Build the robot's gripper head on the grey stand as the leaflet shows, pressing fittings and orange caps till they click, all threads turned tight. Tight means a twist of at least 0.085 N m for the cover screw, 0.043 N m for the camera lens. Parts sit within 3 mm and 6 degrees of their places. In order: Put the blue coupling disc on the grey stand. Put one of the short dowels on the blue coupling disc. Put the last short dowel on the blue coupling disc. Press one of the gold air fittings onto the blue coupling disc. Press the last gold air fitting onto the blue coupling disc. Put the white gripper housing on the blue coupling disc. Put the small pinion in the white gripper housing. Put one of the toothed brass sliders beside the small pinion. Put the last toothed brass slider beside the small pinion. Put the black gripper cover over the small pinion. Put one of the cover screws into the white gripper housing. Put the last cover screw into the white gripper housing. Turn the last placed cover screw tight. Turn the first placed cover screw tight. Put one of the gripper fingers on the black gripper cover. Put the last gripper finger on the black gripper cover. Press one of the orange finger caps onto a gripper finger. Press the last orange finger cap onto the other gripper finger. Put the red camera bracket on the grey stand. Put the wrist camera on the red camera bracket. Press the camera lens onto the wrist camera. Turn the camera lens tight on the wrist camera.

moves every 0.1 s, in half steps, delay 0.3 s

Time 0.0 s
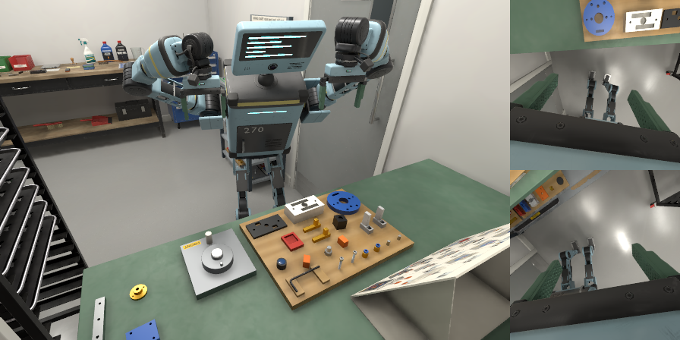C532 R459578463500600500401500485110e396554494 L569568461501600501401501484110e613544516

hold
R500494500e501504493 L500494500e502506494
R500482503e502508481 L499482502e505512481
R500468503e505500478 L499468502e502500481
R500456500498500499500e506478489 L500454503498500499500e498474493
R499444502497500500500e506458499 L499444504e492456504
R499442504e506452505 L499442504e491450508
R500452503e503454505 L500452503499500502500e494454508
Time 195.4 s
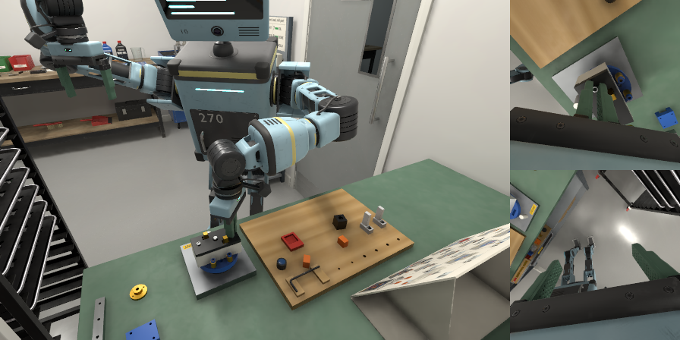C532 R394549425500600500402500519110e348530475 L487623376501600500461501408008e554559412

L502500501501610498500e498498499
L502500501501610498500
L502500501500608500500
L502500501500608500500
L502500501500602500510
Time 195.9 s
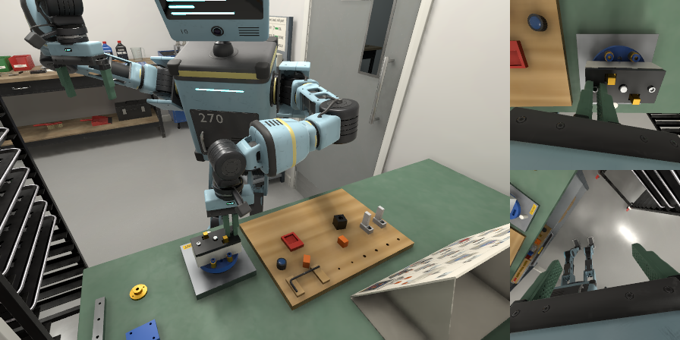C532 R394549425500600500402500519110e348530475 L487623376501600500403501476008e554560412

L502500501501564498506
hold
L498500499500504500500
L498500499500492500500
L500500500500452500500e499492502
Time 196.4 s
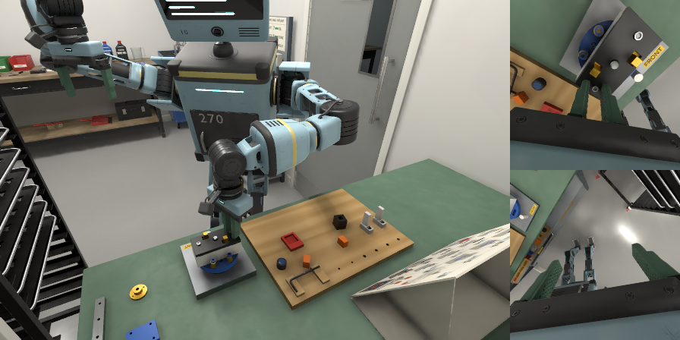C532 R395549425500600500402500519110e348530475 L488623376501600500426501567018e554562412

L500498500500412500500
L500498500500394500500
L499502502500392500500
L500500500500390500500
L500500500500390500500
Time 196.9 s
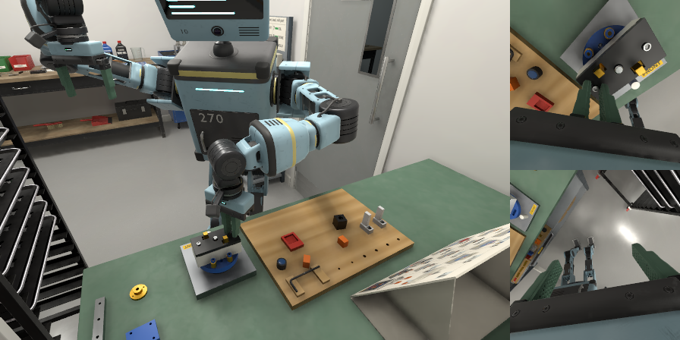C532 R395548425500600499402500519110e348530475 L487623376501600500409501541014e554560412

L500500500500390500500e500492500
L500500500500390500500
L500500500500390500500
L500500500498390499500
L500500500498390499500
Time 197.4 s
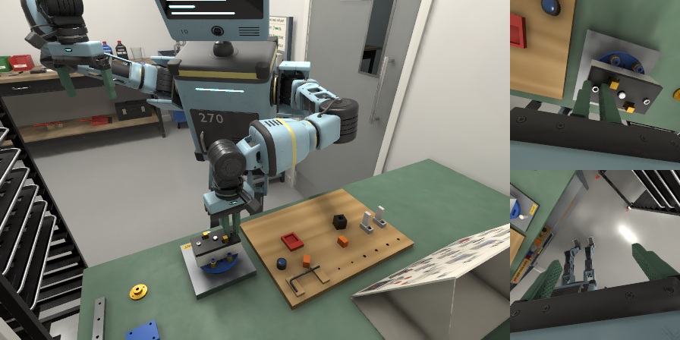C532 R395549425500600500402500519110e348530475 L487623376501600501418501443014e554560412

L500500500500390500500e500492500
L500500500500392500500
L500500500500390500500
L500498500500390500500
L500500500500390500500
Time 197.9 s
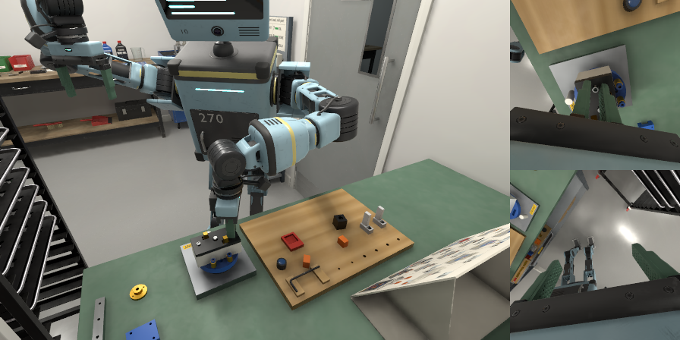C532 R394549425500600500402500519110e348530475 L487623376501600500498500400014e554559412

L500500500500390500500e497490500
L500500500500390500500
L500498500500390500500
L500502500501390498500
L500500500500392497500
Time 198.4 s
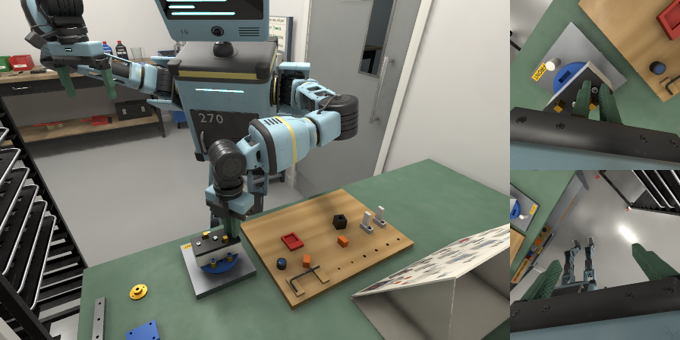C532 R395549425500600500402500519110e348530475 L488623376501600501590499457014e554558412

L500500500498398499500
L500500500500438500500
L500500500500478500500
L500500500
L500500500500500500486
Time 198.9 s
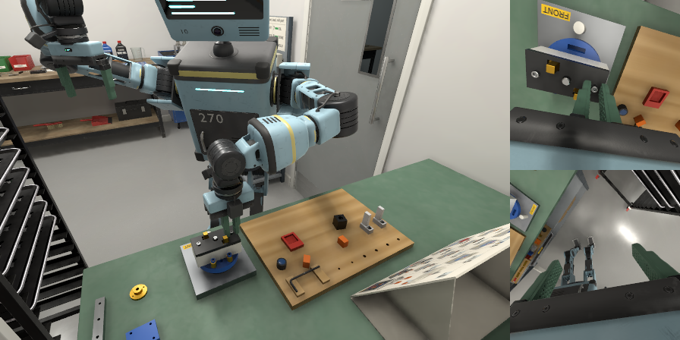C532 R394549425500600500402500519110e348530475 L487623376501600500584499555014e553557412

hold
hold
hold
hold
hold
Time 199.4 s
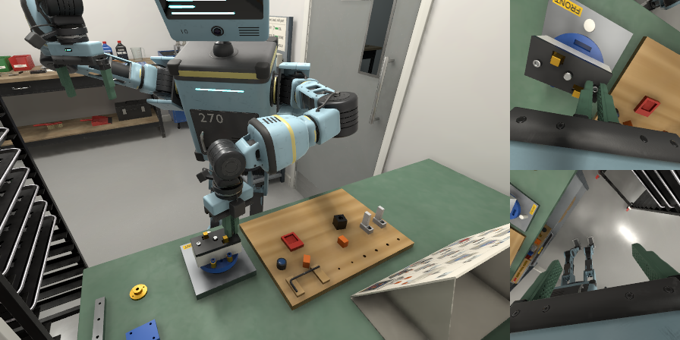C532 R394549425500600500402500519110e348530475 L487623376501600500578499563009e553557412

L502500501500548500500
L502500501500594500500e500500500
L502500501500608500500
L502500501500608500500
L502500501500610500500
L502500501500610500500
L500500500500610500500
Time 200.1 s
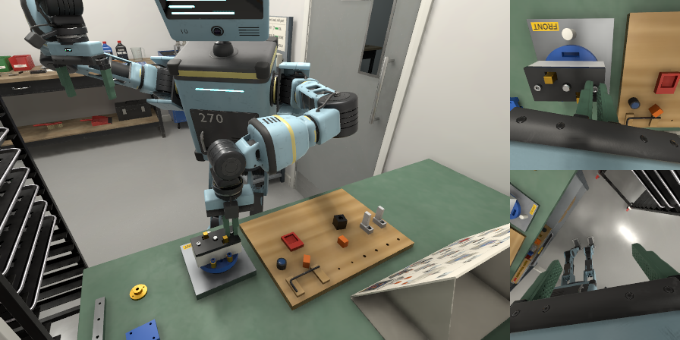C532 R394549425500600500402500519110e348530475 L487623376501600500599499513008e553557412

L500500500500612500500e498500499
L500500500500610500500
L502500501500610500500
L502500501500610500500
L502500501501610498500
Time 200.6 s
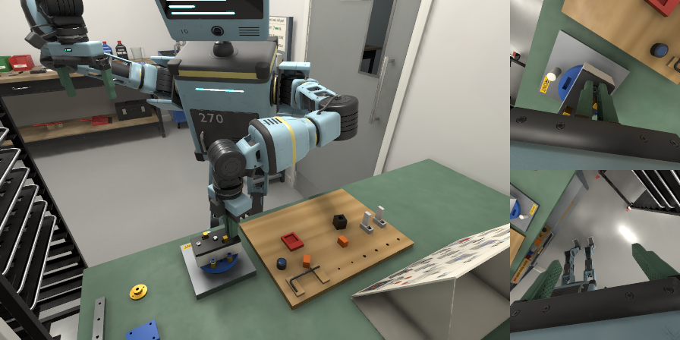C532 R395549425500600500402500519110e348530475 L487623376501600500561499420008e554558412

L500500500501610498500
L500500500502608501500e500498500
L502500501502608501500
L500500503500610500500
L500500503500610500500
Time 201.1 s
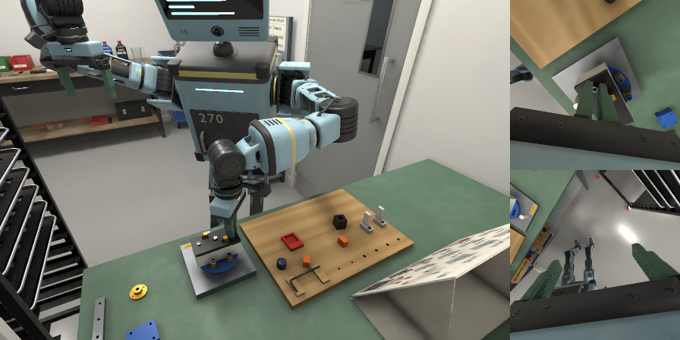C532 R394549425500600500402500519110e348530475 L487623376502600500461501408008e554560412

L500500503500608500500
L502500501500610500500
L502500501500612500500
L502500501501608498500e497498500
L502500501501600498510
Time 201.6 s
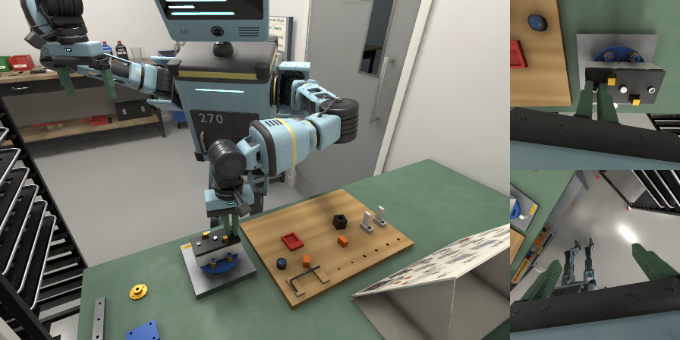C532 R394549425500600500402500519110e348530475 L487623376501600500401501486008e554561412

L502500501500564500505
L502500501500522500500
hold
L498498499500492500500
L500500500500454500500
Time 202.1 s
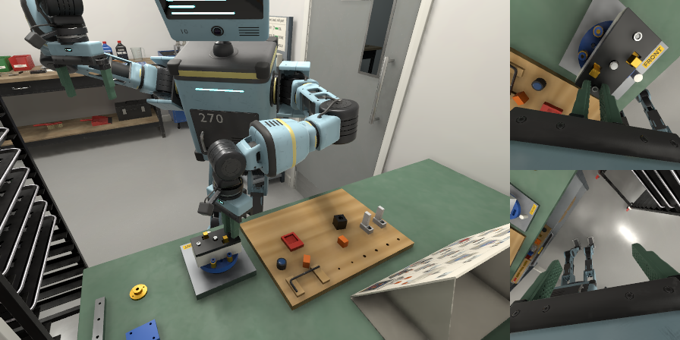C532 R394549425500600500402500519110e348530475 L487623376501600501426500567016e554561412

L500500500500412500500
L500500500500392500500
L500500500500390500500e498492499
L500500500500390500500
L500500500500392500500
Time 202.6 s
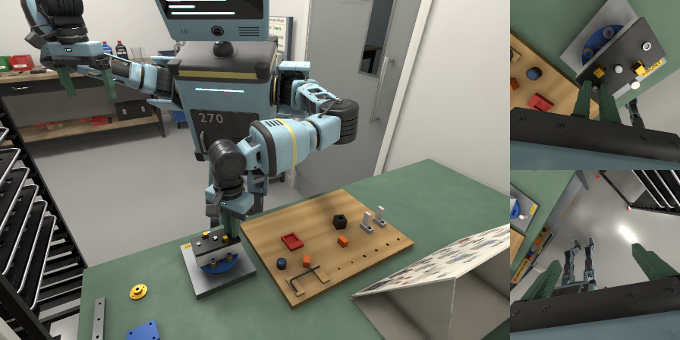C532 R394549425500600500402500519110e348530475 L487623376501600500414501551013e554561412

L500498500500390500500
L500500500500390500500
L500500500500390500500
L500500500500390500500e497490500
L500500500500390500500
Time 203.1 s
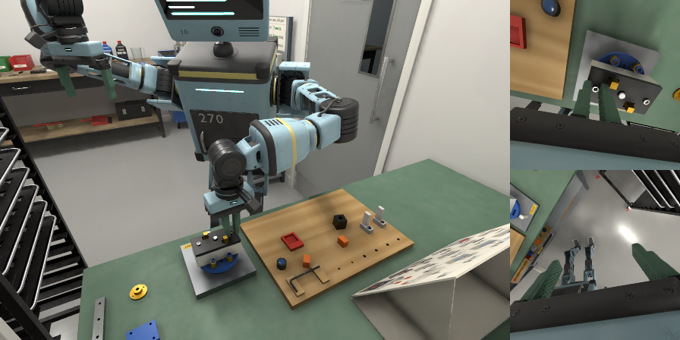C532 R394549425500600500402500519110e348530475 L488623376501600500418501443013e554560412

L500498500500390500500
L499502502500390500500
L500500500500390500500
L500500500500392500500
L500500500500392500500e497490500
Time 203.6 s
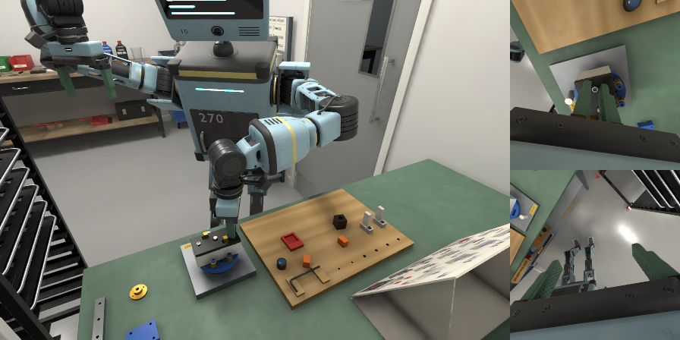C532 R394549425500600500402500519110e348530475 L488623376501600501498501400013e554559412

L500500500501390498500
L500498500500390500500
L500502500498390499500
L501500498498390499500
L500500500500390500500
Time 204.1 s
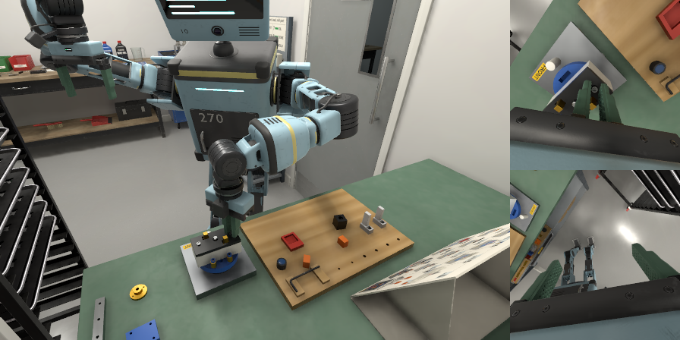C532 R395548425500600500402500519110e348530475 L487623376501600501585500448013e553557412

L500500500500398500500e497490500
L500500500500438500500
L500498500500480500500
L500500500
L500500500500500500486
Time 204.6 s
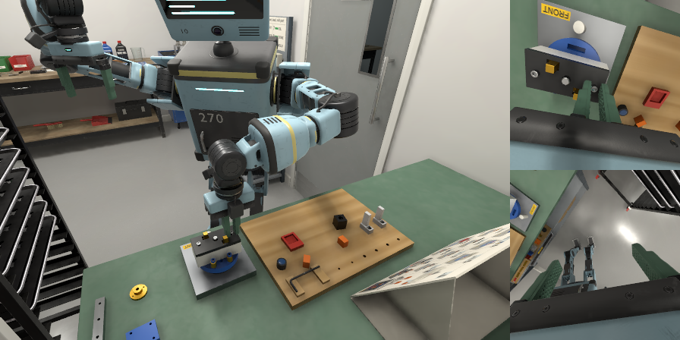C532 R395549425500600500402500519110e348530475 L488623376501600500584499555013e553556412

hold
hold
hold
hold
hold
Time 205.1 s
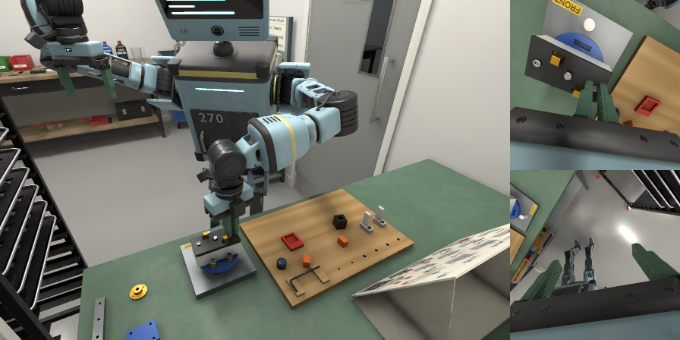C532 R394549425500600500402500519110e348530475 L487623376501600500578499562009e553556412

L500500503500546500500
L500500503500592500500
L500500503501610498500
L502500501501612498500
L502500501502610501500
L502500501502612501500
L502500501500612500500e503500500
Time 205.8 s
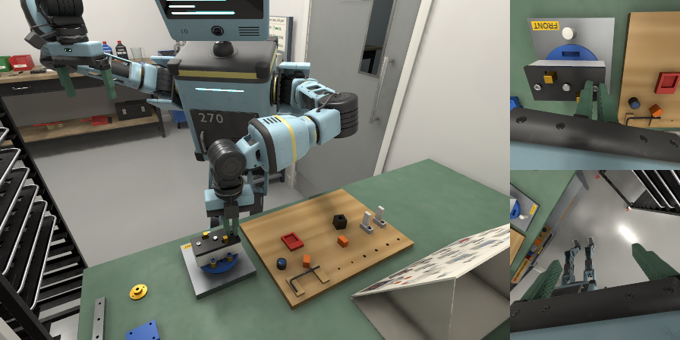C532 R395549425500600500402500519110e348530475 L487623376501600500599499513009e553557412

L502500501500610500500
L502500501500610500500
L502500501500612500500
L502500501500612500500
L502500501500610500500
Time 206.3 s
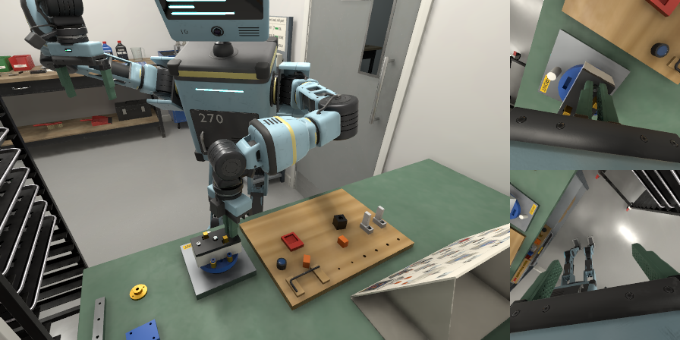C532 R394549425500600500402500519110e348530475 L487623376501600500561500421009e554558412

L502500501500610500500e500498500
L502500501500610500500
L502500501500610500500
L502500501500608500500
L502500501500608500500
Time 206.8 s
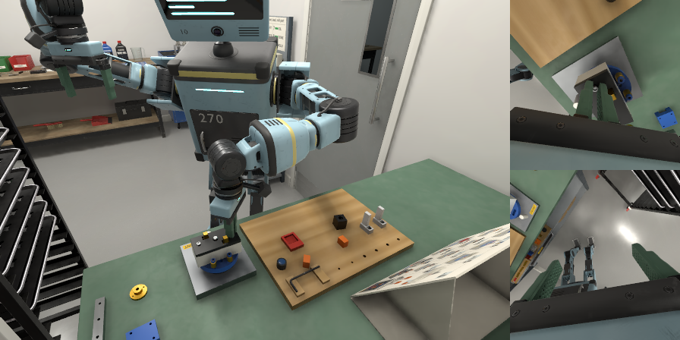C532 R394549425500600500402500519110e348530475 L487623376501600501462501408009e554560412

L502500501500610500500
L502500501500610500500e500496500
L502498501500610500500
L500498500500610500500
L500498500500604500510
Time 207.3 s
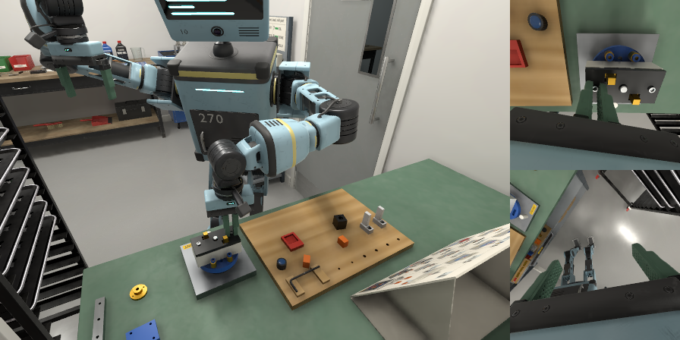C532 R394549425500600500402500519110e348530475 L487623376501600501401501486009e554561412

L500498500500564500505
L500500500500522500500
hold
L500500500500492500500
L500500500500452500500
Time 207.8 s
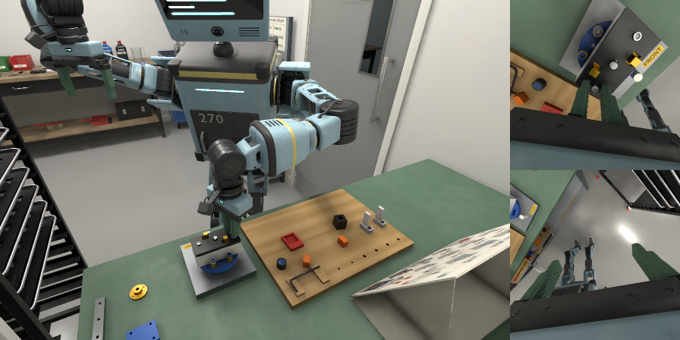C532 R395548425500600500402500519110e348530475 L487623376501600501428500569019e554561412

L500500500500412500500
L500500500500394500500e502492501
L500500500500390500500
L500500500500390500500
L500500500500390500500
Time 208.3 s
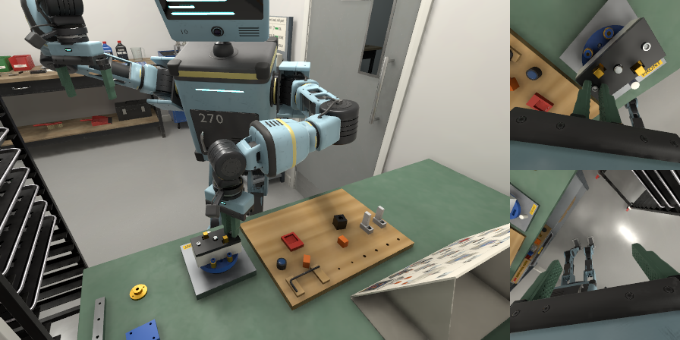C532 R395549425500600500402500519110e348530475 L487623376501600501414501551014e554561412

L500498500500390500500
L500498500500390500500
L500500500500390500500e497492500
L500500500500390500500
L500500500500392500500
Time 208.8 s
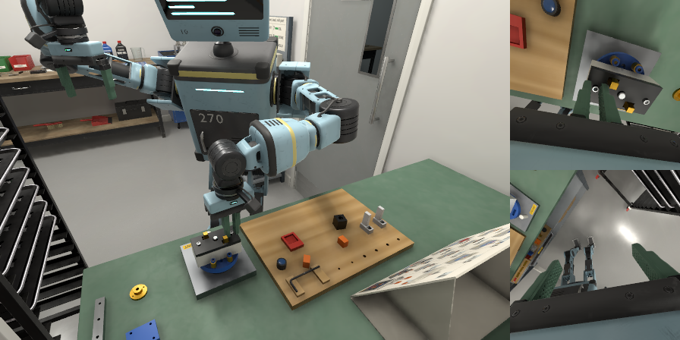C532 R395549425500600500402500519110e348530475 L487623376501600500418501443014e554560412

L500502500501392498500
L500500500500390500500
L500500500498390499500e500492500
L500500500500390500500
L500500500500390500500
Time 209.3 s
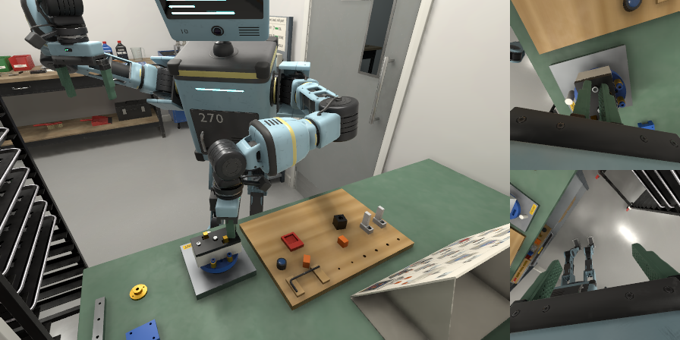C532 R395549425500600500402500519110e348530475 L487623376501600501508501400014e554559412

L500498500500390500500
L500500500500390500500
L500500500500390500500e497490500
L500500500500392500500
L500498500500390500500
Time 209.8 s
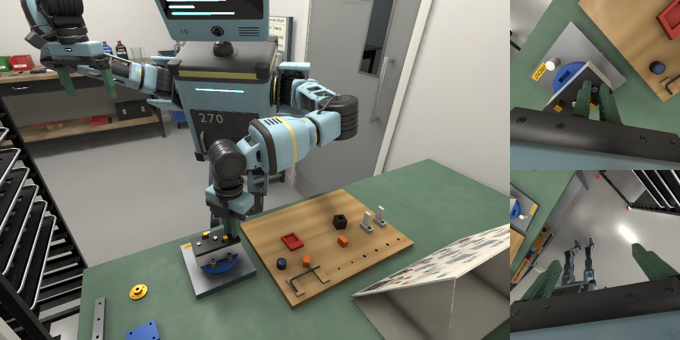C532 R394549425500600500402500519110e348530475 L487623376501600501590499457014e554558412

L502502501501398498500
L500500500501436498500
L500500500500478500500
L500500500
L500500500500500500486
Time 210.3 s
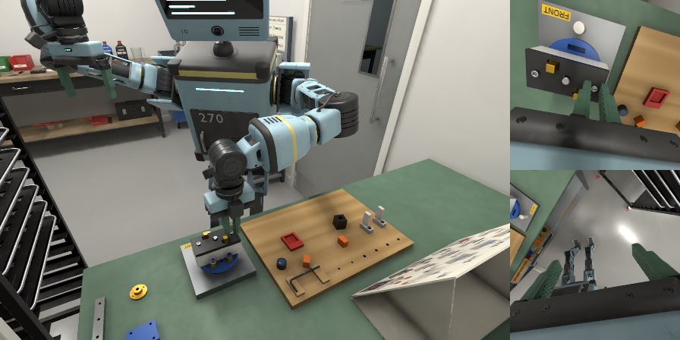C532 R395549425500600500402500519110e348530475 L488623376501600501584499555014e554557412

hold
hold
hold
hold
hold
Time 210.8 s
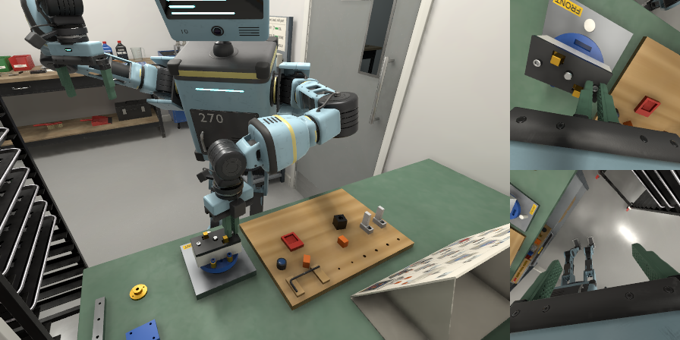C532 R394549425500600500402500519110e348530475 L487623376501600501578499563009e553557412

L502500501500548500500
L502500501500594500500
L502500501500608500500e498500499
L502500501500610500500
L502500501500610500500
L502500501500610500500
L502500501500610500500
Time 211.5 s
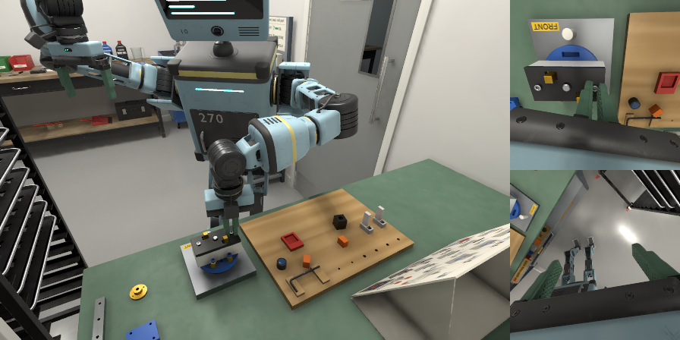C532 R394549425500600500402500519110e348530475 L487623376501600501597499523009e553557412

L502500501500612500500
L502500501500610500500e500500500
L502500501500610500500
L502500501500612500500
L502500501500612500500
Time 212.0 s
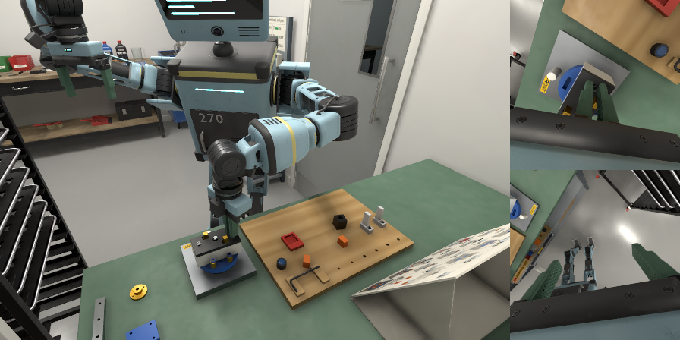C532 R394549425500600500402500519110e348530475 L487623376501600500561500421009e554559412

L502500501500612500500
L502500501500610500500
L502500501500610500500e498498499
L502500501500610500500
L502500501500610500500
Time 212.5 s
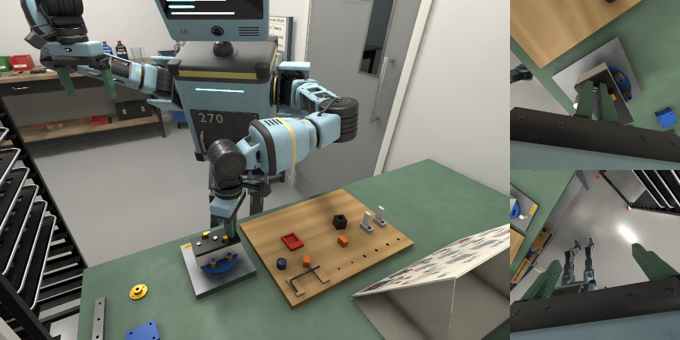C532 R394549425500600500402500519110e348530475 L487623376501600500461501408009e554560412

L502500501501610498500
L502500501501610498500
L502500501500608500500
L502500501500608500500
L502500501500602500510e498496499
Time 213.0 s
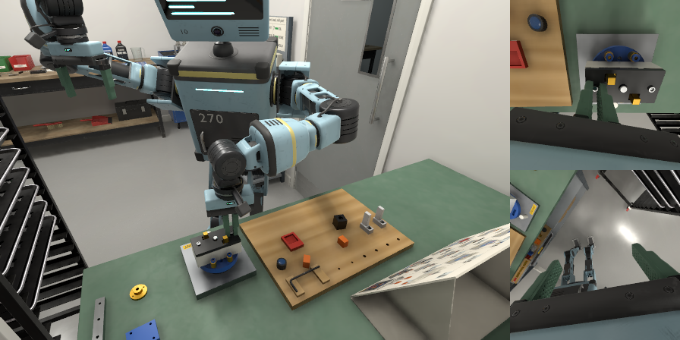C532 R394549425500600500402500519110e348530475 L487623376501600500401501487009e554561412

L502500501501564498505
L500498500501522498500
hold
L500500500500492500500
L500500500500454500500
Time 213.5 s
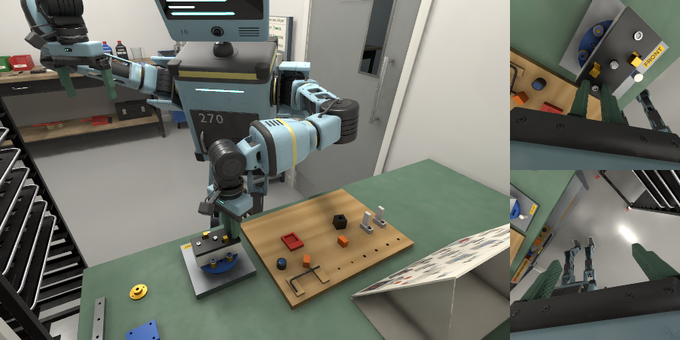C532 R395549425500600500402500519110e348530475 L488623376501600500428501569014e554561412

L500500500500412500500
L500500500500394500500
L500500500500390500500
L500500500500390500500
L500500500500390500500e500492500
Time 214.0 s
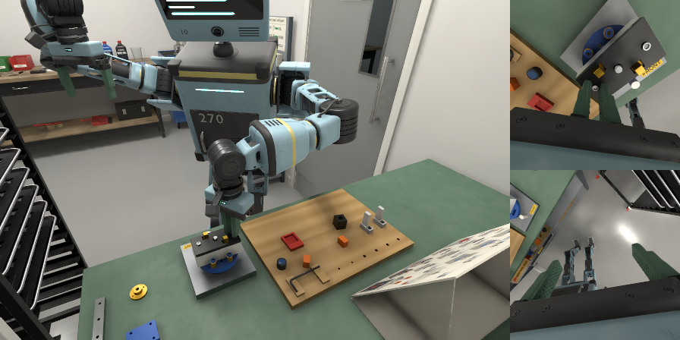C532 R395549425500600500402500519110e348530475 L487623376501600501409501542014e554561412

L500500500498390499500
L500500500498390499500
L500500500500390500500
L500500500500392500500
L500500500500390500500
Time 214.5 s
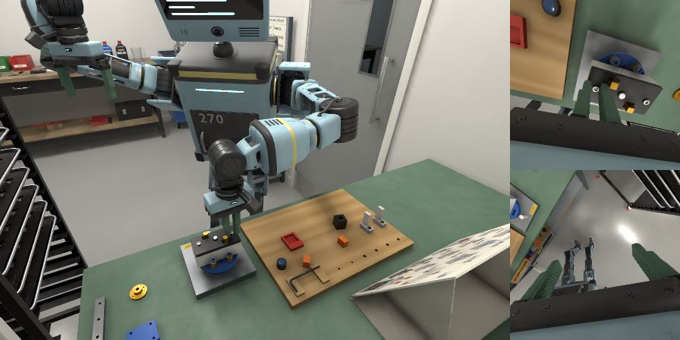C532 R395549425500600500402500519110e348530475 L488623376501600501418501443014e554560412

L500500500500390500500e499492502
L500500500500392500500
L498500499498392499500
L499504502500390500500
L500500500500390500500
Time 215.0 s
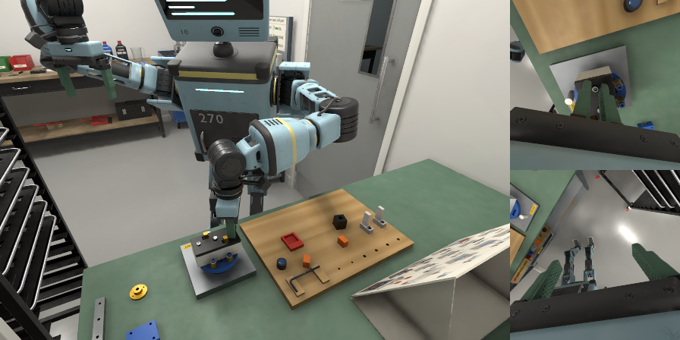C532 R395549425500600500402500519110e348530475 L488623376501600501509501400014e554559412

L501498498500390500500e500490500
L500500500498390499500
L499500502498390499500
L500500500500390500500
L500500500500390500500
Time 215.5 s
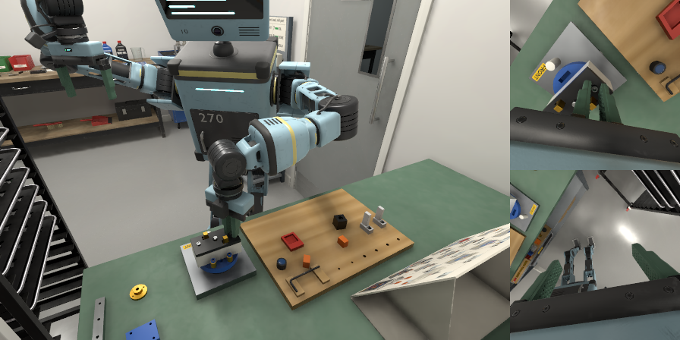C532 R395549425500600500402500519110e348530475 L488623376501600501590500457014e554558412

L500500500500398500500
L500498500500436500500
Le497492500
L500500500500496500500
L500500500500500500486
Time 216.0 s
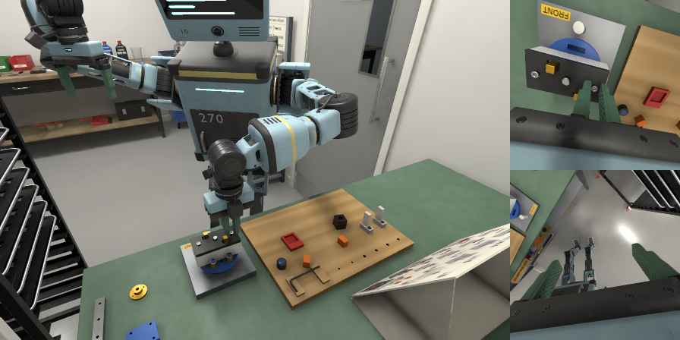C532 R395549425500600500402500519110e348530475 L487623376501600500584499554014e553557412

hold
hold
hold
hold
hold
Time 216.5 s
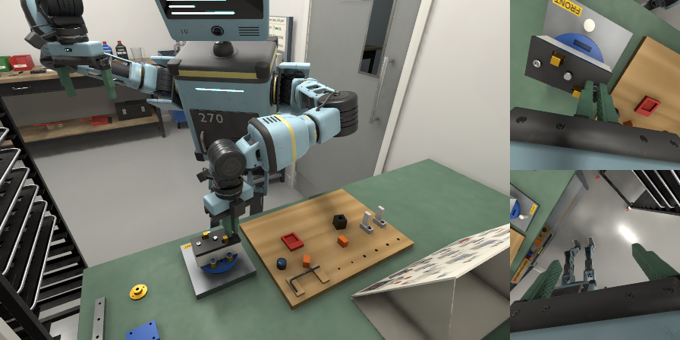C532 R394549425500600500402500519110e348530475 L487623376501600500578499562008e553556412

L502500501500542500500
L502500501500584500500
L502500501500600500500
L502500501500602500500
L502500501500600500500
L502500501500594500500
L500500500500560500500
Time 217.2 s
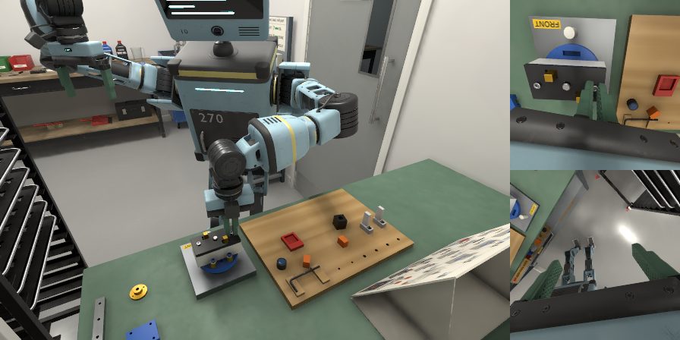C532 R394549425500600500402500519110e348530475 L487623376501600500598499517007e554557412

L500500500500522500500
hold
hold
L500500500500530500500e498494499
L500500500500558500500
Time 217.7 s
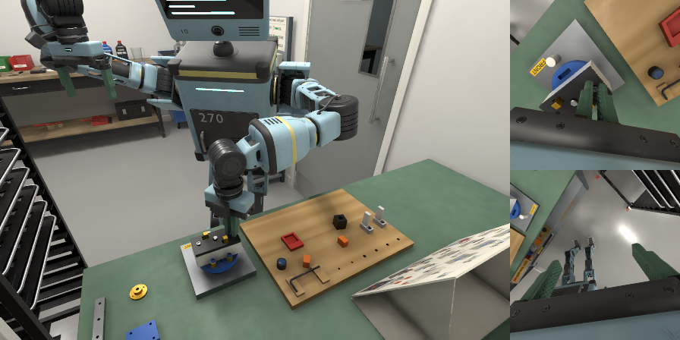C532 R395549425500600500402500519110e348530475 L487623376501600500589499455008e554559412

L500500500500568500500
L500500500500564500500
L500500500500540500500
hold
hold
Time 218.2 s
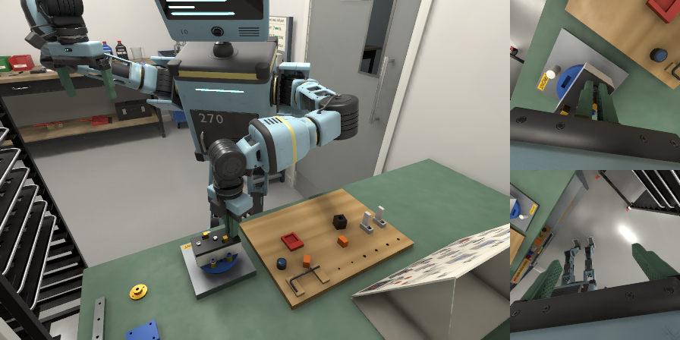C532 R395549425500600500402500519110e348530475 L488623376501600500569499427008e554558412

L497500500500500500510
L497500500500500500508
hold
hold
L503498500
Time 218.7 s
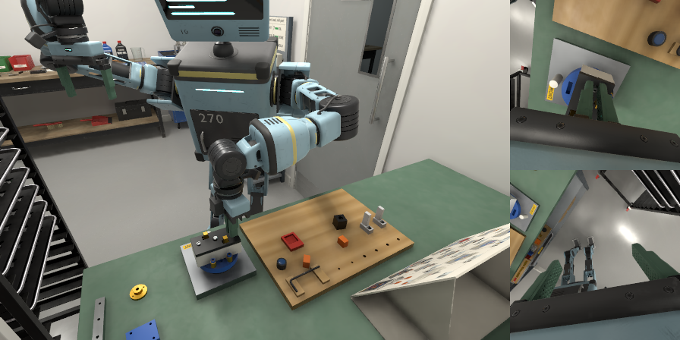C532 R395549425500600500402500519110e348530475 L488623376501600500555500416008e554559412

L507480501
L516460505
L547460512500502500500
L579476520502502501511
L596490524502502501500
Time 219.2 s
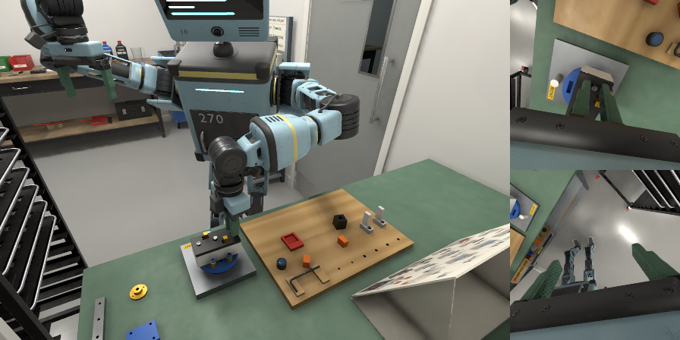C532 R394549425500600500402500519110e348530475 L488620376501600500555500416015e554558412

L600498526500504500500e590494539
L597502527
L595504525501504498500
L598508525
L600508526500502500500
